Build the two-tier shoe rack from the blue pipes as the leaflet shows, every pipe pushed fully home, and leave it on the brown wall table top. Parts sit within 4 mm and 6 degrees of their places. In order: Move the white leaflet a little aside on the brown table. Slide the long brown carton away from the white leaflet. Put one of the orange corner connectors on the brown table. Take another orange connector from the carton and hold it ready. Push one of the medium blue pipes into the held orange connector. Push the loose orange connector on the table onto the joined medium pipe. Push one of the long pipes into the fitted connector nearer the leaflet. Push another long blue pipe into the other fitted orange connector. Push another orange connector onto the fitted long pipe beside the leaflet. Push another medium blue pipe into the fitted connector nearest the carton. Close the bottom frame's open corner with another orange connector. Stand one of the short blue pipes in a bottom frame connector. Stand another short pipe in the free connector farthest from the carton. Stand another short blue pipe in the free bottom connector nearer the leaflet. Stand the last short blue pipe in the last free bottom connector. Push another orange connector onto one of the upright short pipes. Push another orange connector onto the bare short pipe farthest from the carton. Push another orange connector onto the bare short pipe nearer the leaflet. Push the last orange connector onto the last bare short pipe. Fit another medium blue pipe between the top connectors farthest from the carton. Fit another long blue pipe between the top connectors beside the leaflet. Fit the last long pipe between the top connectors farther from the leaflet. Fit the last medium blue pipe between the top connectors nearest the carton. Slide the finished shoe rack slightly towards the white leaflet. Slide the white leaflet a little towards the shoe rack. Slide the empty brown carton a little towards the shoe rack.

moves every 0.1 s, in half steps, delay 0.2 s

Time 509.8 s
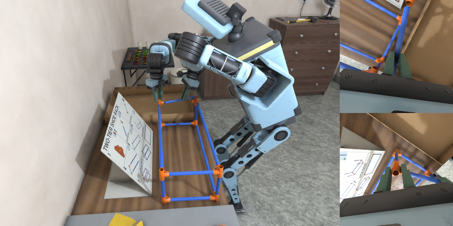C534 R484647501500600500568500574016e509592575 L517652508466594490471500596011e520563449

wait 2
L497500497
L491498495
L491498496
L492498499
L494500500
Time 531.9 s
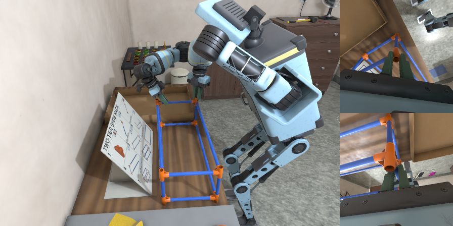C534 R495652500550586502496500600011e520600555 L535647502496600494573499432015e536556437

R504500500 L498500499
R506500500
R506500500
hold
R503500499
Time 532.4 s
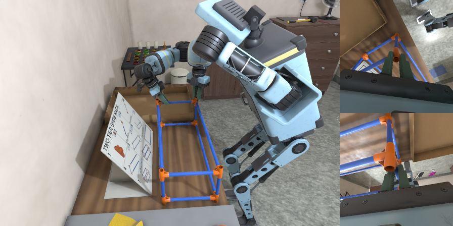C534 R496652500550586502496500600011e520600556 L535647502496600494573499432015e535556437

hold
hold
R502500501
hold
R502500501500500500511 L497500501500500500510
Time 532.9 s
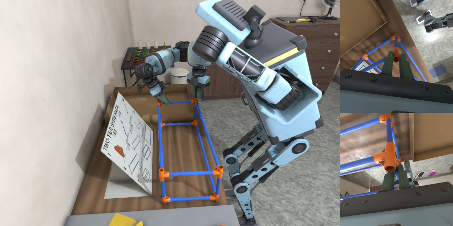C534 R497652500550586502496500600011e520600557 L535647502497600494573499432015e535556437

L497500501500500500508
R500500500
hold
R500486500 L501488498
R500464500 L501468498
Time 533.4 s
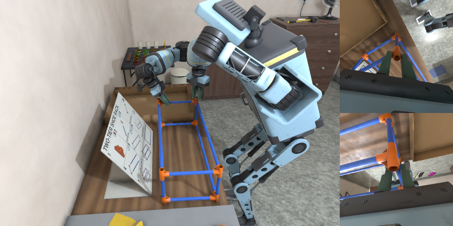C534 R497652500550586502496500600022e520600557 L534647502497600494573498432023e535556437

R500450500e501468498 L502454501
R500448500e503460497 L502452501
R500460500e503468497 L500464500
R500482500
R500498500
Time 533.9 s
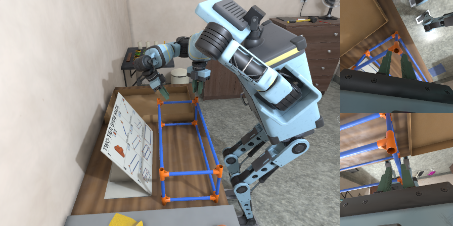C534 R497640500550587502496500600022e521592557 L535637502497600495573499432023e538552434

L500500500
hold
R506504507506514502500 L496498483502496501517
R517512522516536504500 L485500456504492501500e488514442
R524516533523554507500 L476502429506488500500e490518410
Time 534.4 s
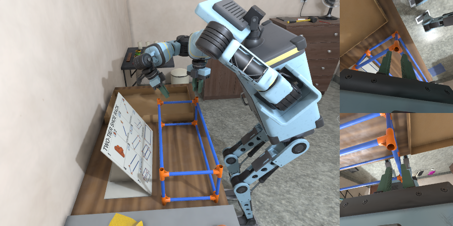C534 R497640501550587502501498600022e521592558 L534636501497600495574499433033e538552432

R527520536526560506500 L471502409509486499500e504512394
R527520534526562504500 L467500402509484499500e517508384
R527518534525564503500 L468500400511482500500e523518385
R527518536524564505500 L468500400509482499500e525536381
R527518536525564503500 L468500400509484499500e528550382
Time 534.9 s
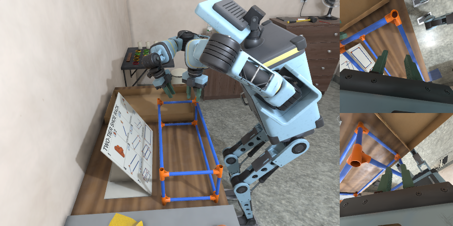C534 R505646510544590496554477581022e524589576 L526636477497600503583504444040e540556403

R527518534523564502500 L469500398509484499500
R531516531521564502500 L471500397509482499500
R532516528520564499500 L478500397509482499500e555558403
R531512525520564499500 L487500396510482497500e563562409
R533512519520564499518e526476538 L496502395508482497500
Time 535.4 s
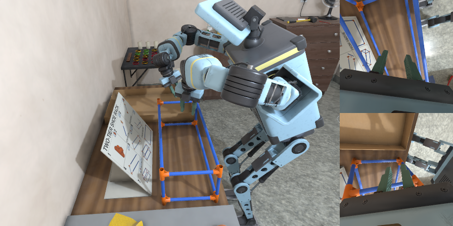C534 R512650518538592491588467535022e529585588 L518636451497599511590508458040e548567378

R537510516518564498500e526474534 L506500395508482497500
R537506514516566498500e525476529 L518498398510482497500e589564430
R539506511516566498500 L528500399510482497500
R541506505517566496500 L536502400508482495500
R542502501515566495500 L542498403508484495500
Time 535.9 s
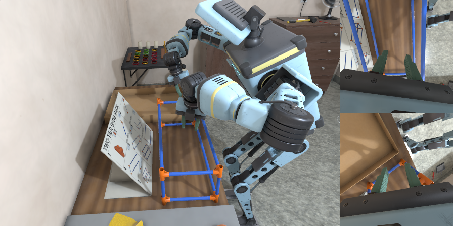C534 R523653523531594485588466466040e537578599 L521637420497598521597508476040e575587352

R546500497513566494500e521472512 L546500404510484495500
R546498492511566494500e518480514 L547500407510484495500
R544500491512566492500e513496516 L548498405508484495500
R540504492510566491500e509504514 L548498405508484495500
R534506490510566491500e506504511 L547506407508484495500e579534507
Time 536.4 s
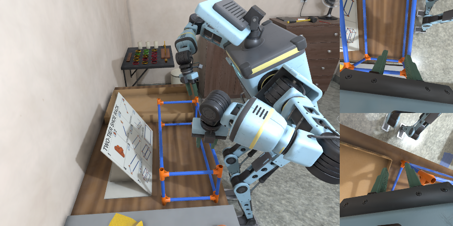C534 R535653522524595479548470417040e542573603 L533636393497595530600506493040e603603345

R528510489508566490500e504498501 L546516409507484494500
R523516490508568490500e500512506 L539540421507486494500
R517518489506568490500 L528568440506490496500
R508522490505566487500 L517590462503494497500
R501528492505566487500e491510495 L507602483e524508505
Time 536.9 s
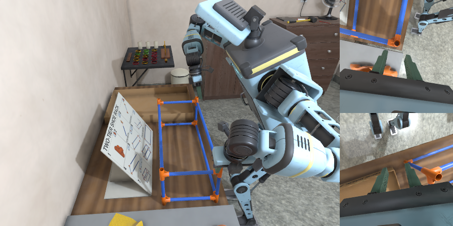C534 R543657519517595474486476404040e543575605 L544645370497593537600501506040e621612347

R497534492505566487500e488524498 L500606494e507506503
R491536490503566486500 L498606499498500499500e500502500
R485540490501566486500 L499602502e490500498
R479544492502566484500 L500592504e488500498
R477544493500566483500e488552504 L498574510e487492495
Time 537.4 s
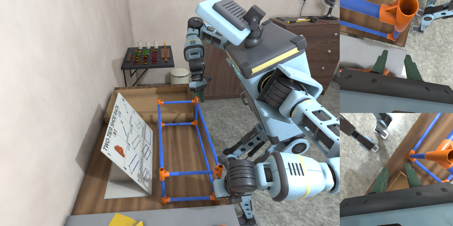C534 R541666517510594468429484431040e540580603 L545674368498593538600499507040e623613348

R477546493499566485500e493578517 L499560514e479486494
R481540495499554487500e496572516 L499538514e480486497
R490528494499534491500e498546510 L500516506
R493518495500520496500e500536504
R495516496500516496500e501534503
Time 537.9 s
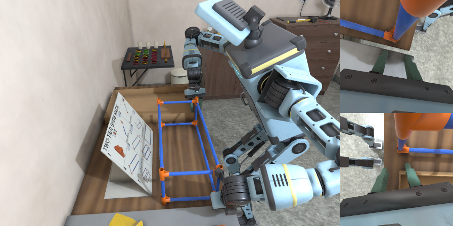C534 R536677515505593464403496475040e538595605 L545688371497593537600500507040e619610346

R494516493500514496500e502536507
R498516489499512497500e510572513
R497516492499512497500e526610521
R494526498499512497500e531608514
R496540494501508498500e522586500
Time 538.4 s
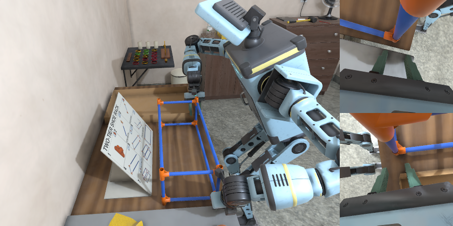C534 R535681512504593463401499489040e540612608 L545688371497593538600500507040e619610346

R500534489e508552490
hold
R499502497
hold
L500504500500500500469
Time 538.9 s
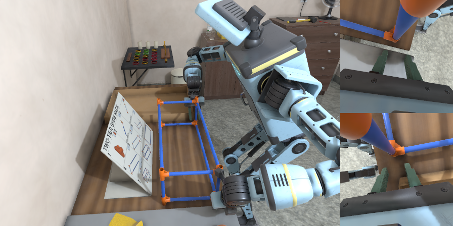C534 R534688511503593463400500492040e543625608 L545688371497593537600500507040e619610346

L499504504
L495506509
L490506513e486492497
R500500500 L489508517e484488496
L490510520e484490496
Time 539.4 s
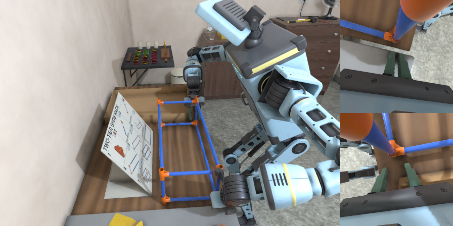C534 R535687511503593463400500492040e543625607 L545688372497593537600500508008e618609346

R500502500500502500469 L489510522502500501500
R497502497 L488512525
R496504494 L488514525
R497506492e502516494 L490514526
R497504492e504522495 L494514528
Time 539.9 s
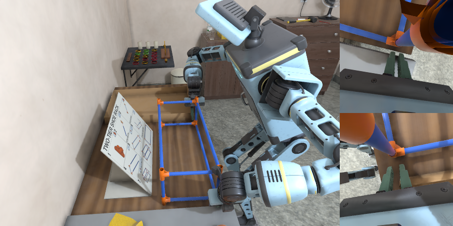C534 R535688510502593463400500493008e543625607 L543688374497594535600500508010e615608346

R498502493e502520494 L494514528
R499500491e502518494 L496514526
R499500491e501516492 L497508518
R502500490e501516492 L498498510
Re500512494 L499498508
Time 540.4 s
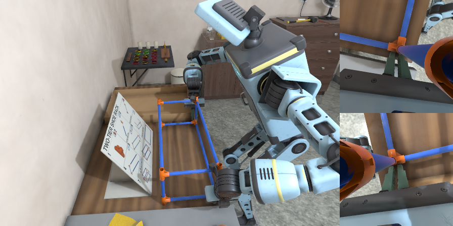C534 R534688508502593463400500493008e544630605 L542690379498593537600500507009e612608346

L499498508502500501497
hold
hold
L500498506502500501507
R502500490
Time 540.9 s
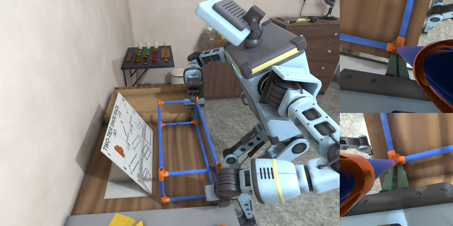C534 R534688508502593464400500493008e544632605 L542690379497593536600500508002e613608345

hold
L500498506503500499497
hold
hold
R499498491 L497498507502502501506
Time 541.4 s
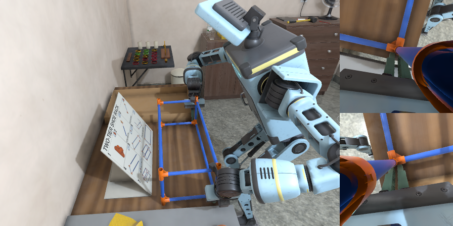C534 R534689508502593464400500493008e543632604 L542690379497593536600500508003e613608345

R495498492 L493498506
R493498491 L491498507
R495498492 L491498507
R497498492
hold
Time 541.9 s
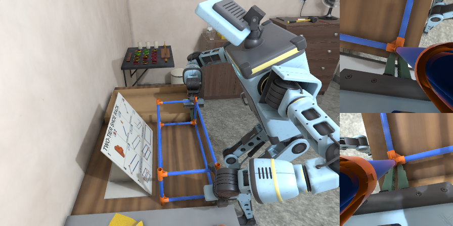C534 R533688508502593464400500493008e543632604 L540690379497593536600500508008e611607345

hold
hold
R500498511 L501498487
R498496527 L503496471
R497486529 L503484471
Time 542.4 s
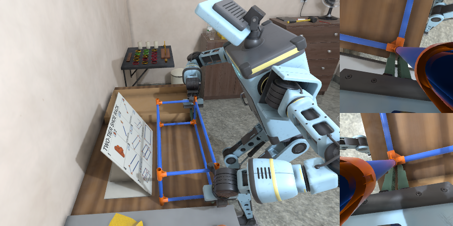C534 R532688509502593463400500493008e544631605 L540690378497593537600500507007e611607345

R499476519 L503474482
R499482508 L502478484
hold
hold
R500500500
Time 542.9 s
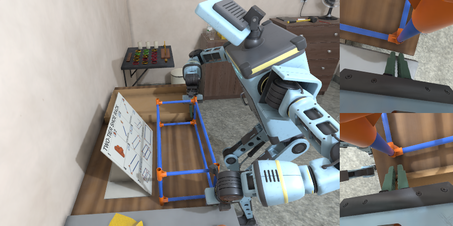C534 R532685513502593463400500493008e546629609 L541686373497593537600500508007e614608346

hold
hold
R492474499 L472496495500500500533
R479450498500500500532 L441494492
R447458499e481470493 L417492487
R415476497e475476482 L405490485
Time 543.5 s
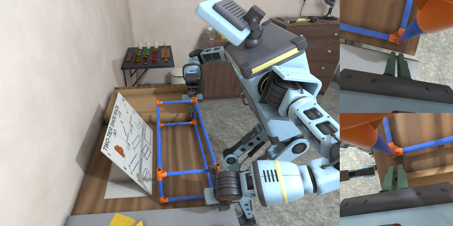C534 R531680513502593463400499493008e545626609 L536685373497593537600500507017e607606345

R401490496e473486475 L401488485
R398496497 L403488486
R397498499 L403488484e401484522
R397500499 L403492484
R398504497 L412500489
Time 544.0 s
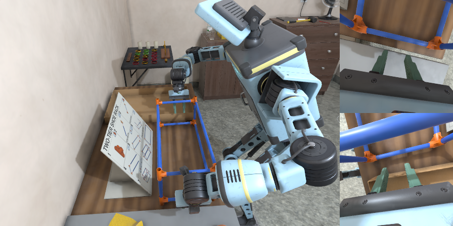C534 R507676512503593463400500493040e538622602 L510682369498593537600500507040e580602348

R403508497 L430512499502502501500
R429526494 L459528506
R461546491 L485538511
R485552488 L499526508
R497544486
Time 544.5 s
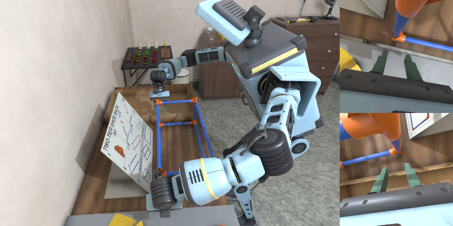C534 R483680511503593463400501492040e531625590 L492686368498592538600500506040e563605356

R501528492
hold
hold
R501500498
L501502503498500499469
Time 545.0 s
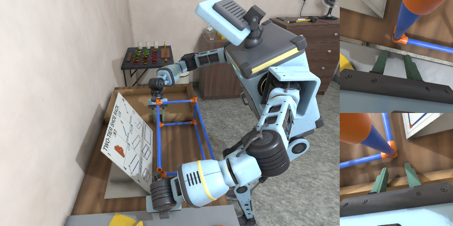C534 R482688509503593463400500493040e531628588 L492688369497592538600500507040e563605356

L498502506
R500500500500500500469 L494502510
R500504496 L490502513
R499506491 L490502513
R500506489 L493504512
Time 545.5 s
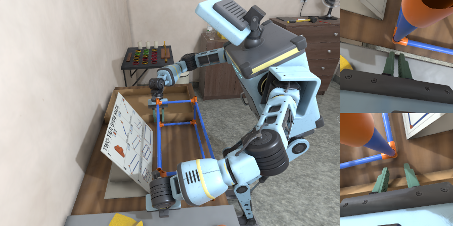C534 R482688509503593463400500493029e531628587 L491688371498593537600500507008e563605356

R500506489 L493504512
R500506489 L493504517500500500500
R498504489 L495504518
R500500489 L496504516
R502500490 L498502510
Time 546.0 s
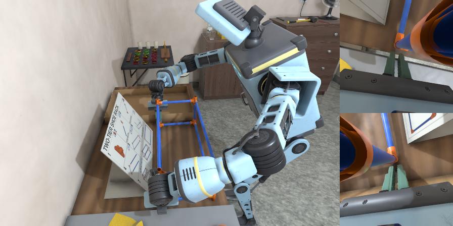C534 R482689505503593463400500493008e530629584 L489688374498593537600500507008e561605357

R502500490 L499500508
R502500490 L501500509
L498500510
hold
L499500508502500501500
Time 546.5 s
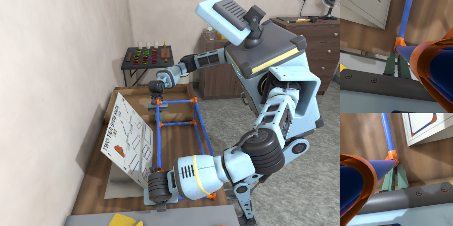C534 R482689504502593464400500493008e530629583 L489688375498593536600500507008e561605357

hold
hold
R501500492 L498500510
L499500513
hold
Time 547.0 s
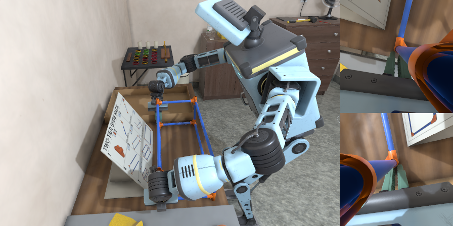C534 R482689504502593464400500493008e530629583 L489688375497593536600500507008e561605357

R501500492
hold
hold
hold
hold
hold
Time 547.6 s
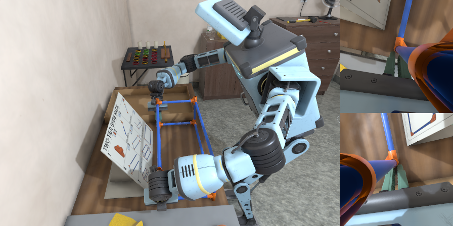C534 R482689504502593464400500493008e530629583 L489688376497593536600500507008e561605357

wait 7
R501498509 L499500491
R501496526 L501496475
R499486530498502499500 L503486471
R499476519 L503476482
R498480510 L502480488
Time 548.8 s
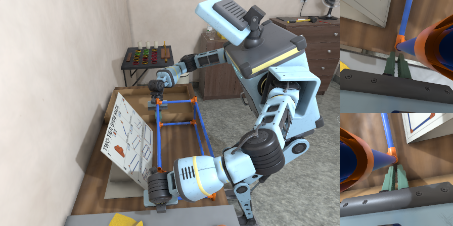C534 R482689507503593463400500493008e531629586 L489688373498593537600500507008e561605357

hold
hold
hold
R511474500 L500470500e503482497
R522446500e499470519 L500436500
